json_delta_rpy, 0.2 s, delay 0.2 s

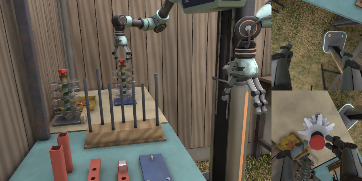R 372 -405 273, 0 0 -100, -66 75 0, 46, tips 0 -33 146, 12 31 146, -12 31 146. L 203 362 188, 0 0 -100, 0 -100 0, 126, tips 0 75 145, 12 -74 147, -12 -74 147. Base. Camera 755 866 422, -33 -91 -25, -93 36 -5

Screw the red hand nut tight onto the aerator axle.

{"right": {"position": {"x": 0.2, "y": -0.5, "z": -0.2}, "rotation": {"roll": 0.0, "pitch": 0.1, "yaw": 11.7}}}
